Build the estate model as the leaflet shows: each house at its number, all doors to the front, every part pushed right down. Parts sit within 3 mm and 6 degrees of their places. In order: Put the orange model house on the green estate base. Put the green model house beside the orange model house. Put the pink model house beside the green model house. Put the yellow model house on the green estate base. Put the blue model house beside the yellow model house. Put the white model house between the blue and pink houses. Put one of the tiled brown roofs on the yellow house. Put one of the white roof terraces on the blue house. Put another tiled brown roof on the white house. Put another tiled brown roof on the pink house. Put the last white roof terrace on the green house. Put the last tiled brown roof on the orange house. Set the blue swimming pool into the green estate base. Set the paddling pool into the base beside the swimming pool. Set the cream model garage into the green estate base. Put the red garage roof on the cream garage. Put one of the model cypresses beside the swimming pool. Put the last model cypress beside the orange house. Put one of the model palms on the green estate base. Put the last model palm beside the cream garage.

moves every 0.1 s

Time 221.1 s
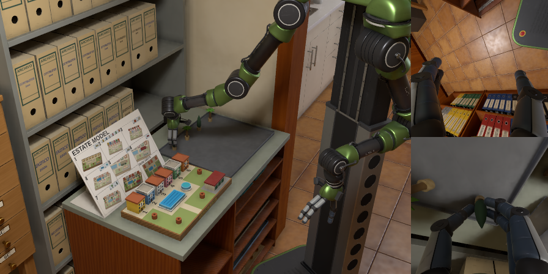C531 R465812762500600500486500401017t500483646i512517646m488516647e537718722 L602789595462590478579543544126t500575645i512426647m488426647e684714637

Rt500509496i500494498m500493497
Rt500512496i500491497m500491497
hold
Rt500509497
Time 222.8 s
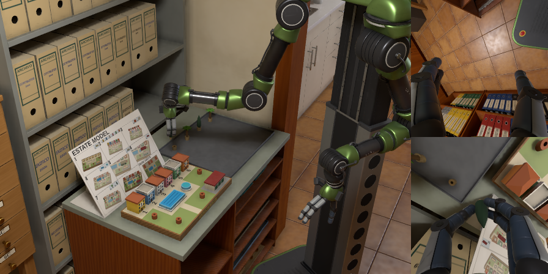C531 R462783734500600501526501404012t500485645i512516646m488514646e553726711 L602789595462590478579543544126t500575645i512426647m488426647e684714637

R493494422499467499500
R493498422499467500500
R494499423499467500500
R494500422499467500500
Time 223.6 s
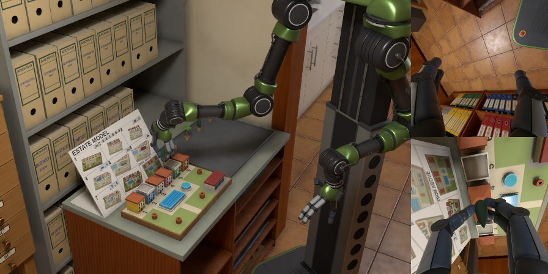C531 R458782685500600501584500446012t500485645i512516646m488514646e555726700 L602789595462590478579543544126t500575645i512426647m488426647e684714637

R492499423499468500500
R493500423499467500500
R493499423499467500500
R494501424499467501500
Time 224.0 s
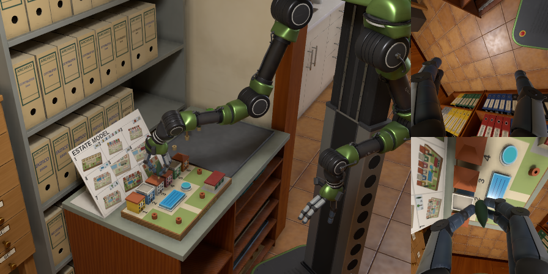C531 R455782655501600501599499486012t500485645i512516646m488514646e549723692 L602789595462590478579543544126t500575645i512426647m488426647e684714637

R494509426499469501500
R494521431499471500500
R495535448499478500500
R497543466498485500500
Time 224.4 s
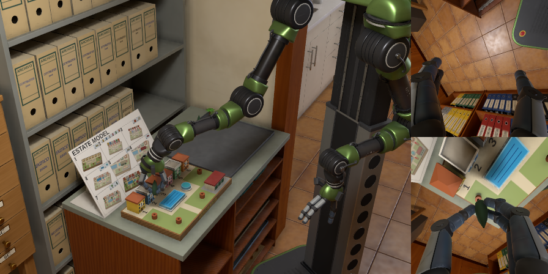C531 R453788632500600501598499520012t500485645i512516646m488514646e541717682 L602789594462590478579543544126t500575645i512426647m488426647e684714637

R499539484
R500527494
R501515500
R501508501
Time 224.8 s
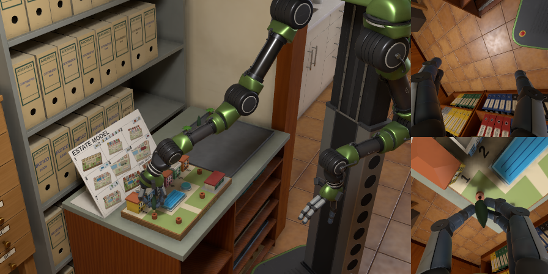C531 R453799627501600500596499526012t500485645i512516646m488514646e537713678 L602789594462590478579543544126t500575645i512426647m488426647e684714637

R501504501
hold
hold
R500500501
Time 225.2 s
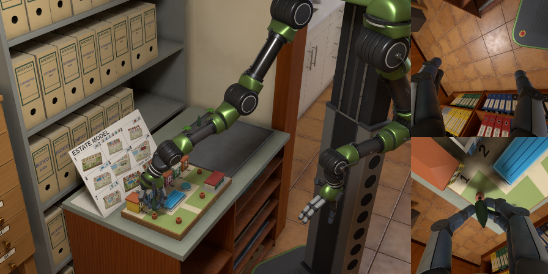C531 R453800627500600500597500526012t500485645i512516646m488514646e536713677 L602789594462590478579543544126t500575645i512426647m488426647e684714637

hold
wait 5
Rt500508497i500491497
R501499502
hold
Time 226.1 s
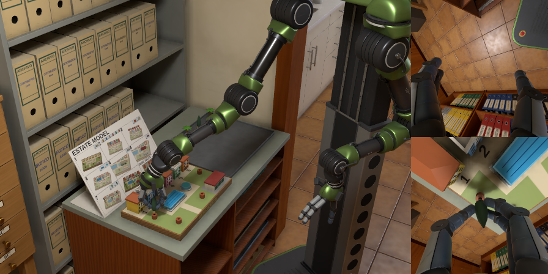C531 R453800627500600500597500526012t500485645i512516646m488514646e536713677 L602789594462590478579543544126t500575645i512426647m488426647e684714637

hold
hold
R500499500
R500500500501500500500
R499500498503500498500
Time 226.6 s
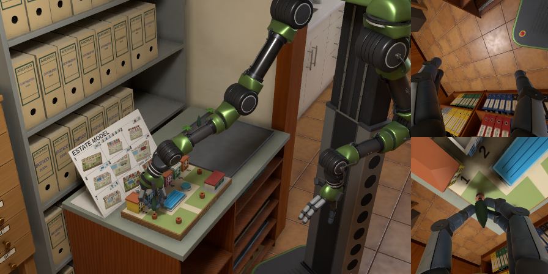C531 R453801628500600500597500526012t500485645i512516646m488514646e536712677 L602789595462590478579543544126t500575645i512426647m488426647e684714637

R499501498505500497500
R499502498504500497500
R500504499
R501505500
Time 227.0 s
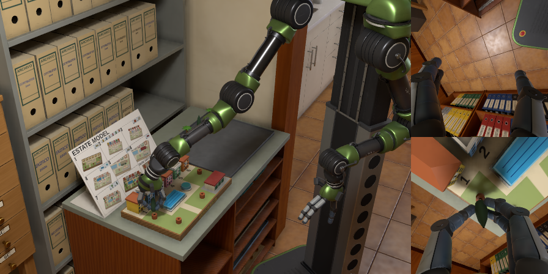C531 R452801627503600504596496526012t500485645i512516646m488514646e531708674 L602789594462590478579543544126t500575645i512426647m488426647e684714637

R502505501
R501505501
R501505500
R501505500
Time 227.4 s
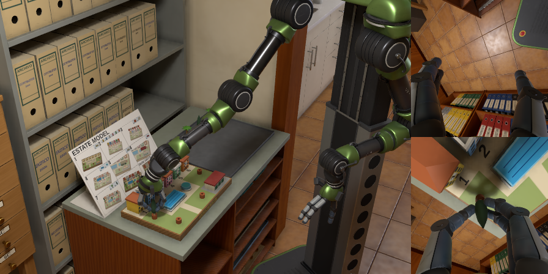C531 R452804627504600504596495526012t500485645i512516646m488514646e530706673 L602789595462590478579543544126t500575645i512426647m488426647e684714637

R501505500
R500505500
R501505501
R501504501
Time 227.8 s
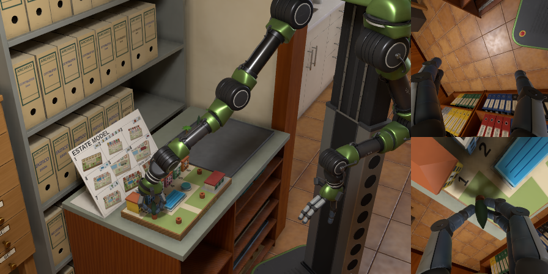C531 R452806627504600505596495526012t500485645i512516646m488514646e528704671 L602789595462590478579543544126t500575645i512426647m488426647e684714637

hold
R501499501
hold
hold
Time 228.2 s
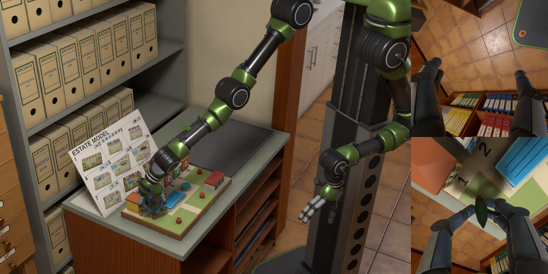C531 R452806627504600504596495526012t500485645i512516646m488514646e527703671 L602789595462590478579543544126t500575645i512426647m488426647e684714637

hold
hold
hold
Rt500506498i500492497m500495498
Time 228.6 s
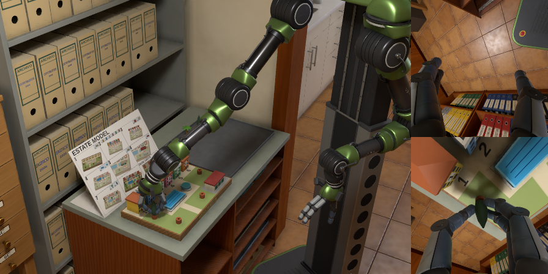C531 R452806627504600504596495526012t500485645i512516646m488514646e528704671 L602789595462590478579543544126t500575645i512426647m488426647e684714637

Rt500502499i500497499m500498499
Rt500499500i500501500m500501500
Rt500498500i500502500m500502500
Rt500497500i500503500m500503500
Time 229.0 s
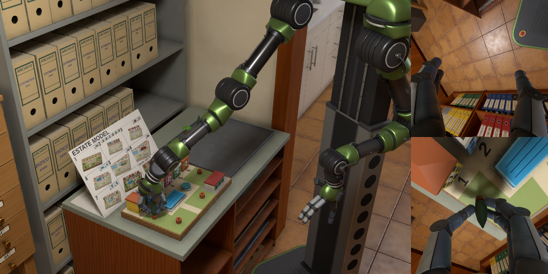C531 R452806627504600504596495526016t500484645i512517646m488515646e528704671 L602789595462590478579543544126t500575645i512426647m488426647e684714637

Rt500496500i500504500m500504500
Rt500491500i500509500m500510500
Ri500506500
hold
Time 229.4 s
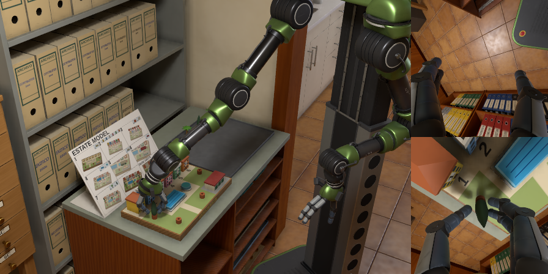C531 R452806627504600504596495526030t500476645i512524646m488523646e528704671 L602789594462590478579543544126t500575645i512426647m488426647e684714637

R501499500
hold
R500494500499500501500
R501488501
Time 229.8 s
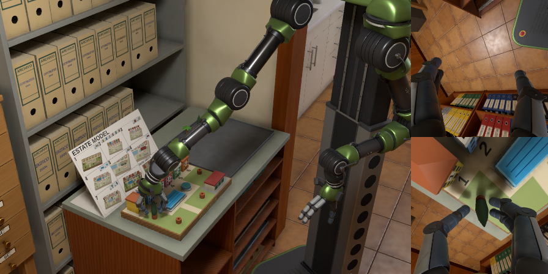C531 R452806627503600504596496526034t500474645i512525646m488526646e528704671 L602789594462590478579543544126t500575645i512426647m488426647e684714637

R501474502
R502461505
R505458516500504500500
R510465532500509500500
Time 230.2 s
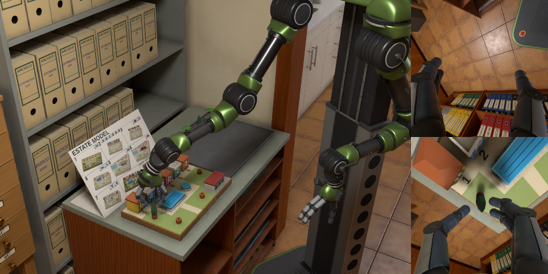C531 R452795628502600503597497525034t500474645i512525646m488526646e536713677 L602789595462590479579543544126t500575645i512426647m488426647e684714637

R514478551500516500500
R516489566500521500500
R518496575500523500500
R519500578500524500500
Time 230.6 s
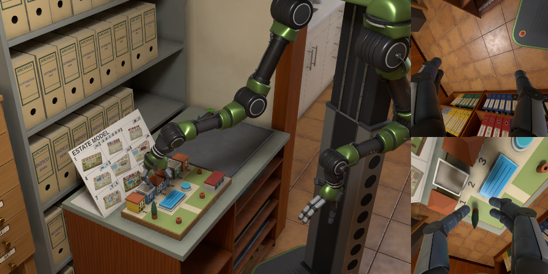C531 R457789647503600502600497504034t500474645i512525646m488526646e548722689 L602789595462590479579543544126t500575645i512426647m488426647e684714637

R520500579500525500500
R520500579500525500500
R520500579501525500500
R520500578501524500500
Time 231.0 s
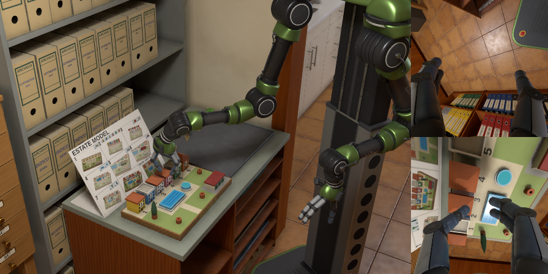C531 R463790674503600500597497475034t500474645i512525646m488526646e559727700 L602789595462590478579543544126t500575645i512426647m488426647e684714637

R519500578501524500500
R519500578501524500500
R519500578501525500500
R520500578501525500500
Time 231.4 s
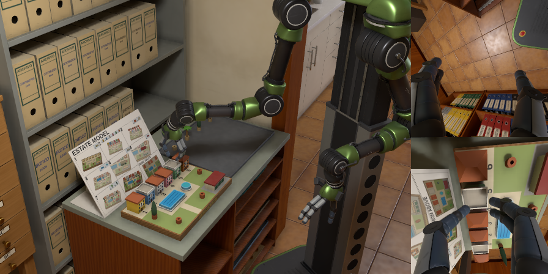C531 R469790701503600500586497449034t500474645i512525646m488526646e567729706 L602789595462590478579543544126t500575645i512426647m488426647e684714637

R520500577501525500500
R520500577501524501500
R519500578501524501500
R519500578501524501500
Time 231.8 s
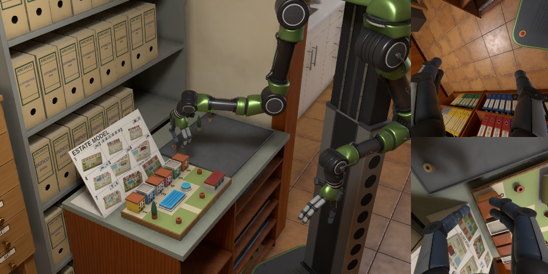C531 R475790727502600499568498427034t500474645i512525646m488526646e572730709 L602789595462590478579543544126t500575645i512426647m488426647e684714637

R519500578501525500500
R519500578501525500500
R519499578501524500500
R519499578502524500500
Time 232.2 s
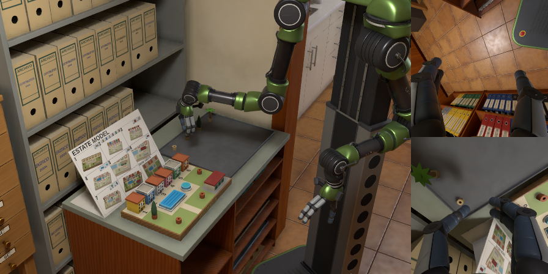C531 R481790754501600498544498410034t500474645i512525646m488526646e570730712 L602789595462590478579543544126t500575645i512426647m488426647e684714637

R519499578502524500500
R519500578502525500500
R519500578501525500500
R519499577501524501500
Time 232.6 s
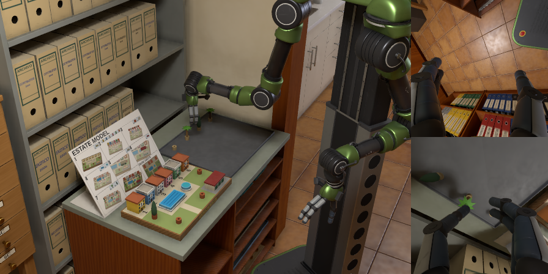C531 R487790780501600499516498401034t500474645i512525646m488526646e564728719 L602789595462590478579543544126t500575645i512426647m488426647e684714637

R518499575502523500500
R518499571502522500500
R514504555502517500500
R510510537501512500500
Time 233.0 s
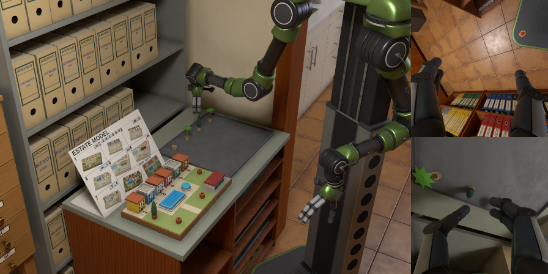C531 R493790804500600499491499400034t500474645i512525646m488526646e556724731 L602789595462590478579543544126t500575645i512426647m488426647e684714637

R505515518
R502516507
R501512502
R501508500
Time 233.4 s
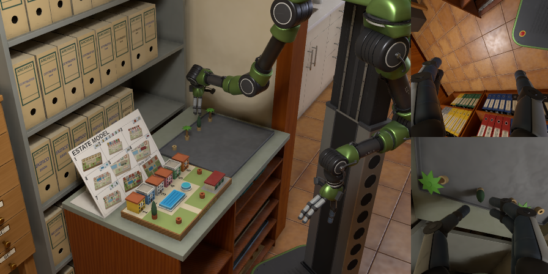C531 R494796809500600500486500401034t500474645i512525646m488526646e553722735 L602789595462590478579543544126t500575645i512426647m488426647e684714637

R501504500
R501502499
hold
R500500499
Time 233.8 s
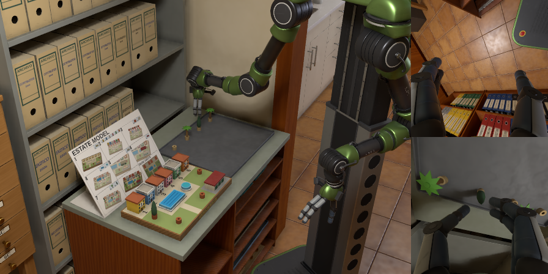C531 R494797809500600500486500401034t500474645i512525646m488526646e553722735 L602789595462590478579543544126t500575645i512426647m488426647e684714637

hold
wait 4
R501498498
hold
hold
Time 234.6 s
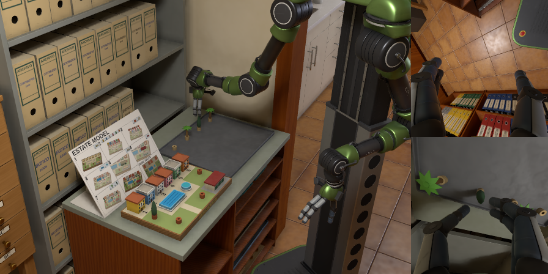C531 R494797809500600500486500401034t500474645i512525646m488526646e553722735 L602789595462590478579543544126t500575645i512426647m488426647e684714637

hold
hold
R501501499500501500500
R502507499
R502515499
